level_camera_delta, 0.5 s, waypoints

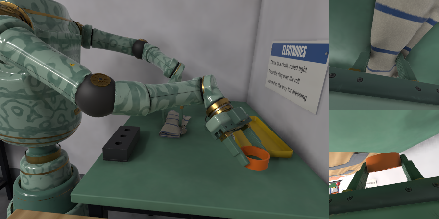R 218 254 461, 50 62 -61, 79 -4 61, 67. L 38 307 804, 0 99 -17, 99 -2 -11, 52. Base. Camera 1184, 1 30 95, 100 -3 0

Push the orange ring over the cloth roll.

R439499545556517511485 L500501500500500501490 B500500500
